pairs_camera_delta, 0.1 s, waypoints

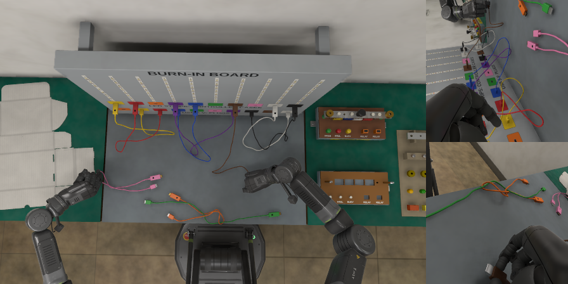R 161 171 1245, -1 12 99, -93 37 -6, 3, tips 18 34 106, 18 59 108, 6 45 62, -10 43 56, -22 41 51. L -429 108 1104, 1 -73 69, -100 -1 0, 17, tips 15 -24 124, 15 -69 125, 6 -43 74, -10 -40 66, -21 -39 60. Base. Camera 1275, 1 -13 -99

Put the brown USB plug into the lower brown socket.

R: position x=+20 y=-3 z=+0 rotation rx=-0.3 ry=-2.1 rz=-18.6 grip=-3 thumb thumb_x=+1 thumb_y=+9 thumb_z=-4 index index_x=+2 index_y=-11 index_z=-6 middle middle_x=+0 middle_y=+0 middle_z=+0 ring ring_x=+0 ring_y=+0 ring_z=+0 little little_x=+0 little_y=+0 little_z=+0 | L: position x=+0 y=+1 z=+0 rotation rx=+0.1 ry=+0.0 rz=+0.0 grip=-1 thumb thumb_x=+0 thumb_y=+0 thumb_z=+0 index index_x=+0 index_y=+0 index_z=+0 middle middle_x=+0 middle_y=+0 middle_z=+0 ring ring_x=+0 ring_y=+0 ring_z=+0 little little_x=+0 little_y=+0 little_z=+0
